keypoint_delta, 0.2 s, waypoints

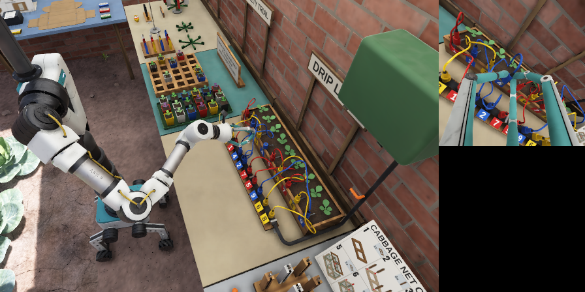R 139 936 802, 79 49 37, 46 -9 -88, 7, tips 0 -15 199, 5 5 198, -4 6 198. Base. Camera 1156, -1 79 62, 100 1 0

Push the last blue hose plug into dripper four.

R556561516509459522517455511t500520493i481486490m519485490 B500500500
